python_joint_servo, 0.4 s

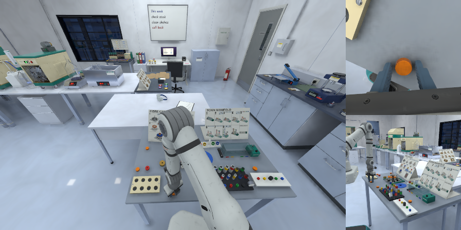R joints -48 50 134 2 -4 -7, 289 252 16, 0 -1 -100, 80 -60 0, 40. Torso joints 592. Base. Camera 7 174 857, 77 22 -60, 28 -96 0
arm.servo_j([-0.836, 0.871, 2.342, 0.036, -0.066, -0.130])
arm.gripper.move(0.040)
torso.move(0.592)
base.move(0.000, 0.000, 0.000)

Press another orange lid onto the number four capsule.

arm.servo_j([-0.835, 0.872, 2.341, 0.038, -0.067, -0.132])
arm.gripper.move(0.015)
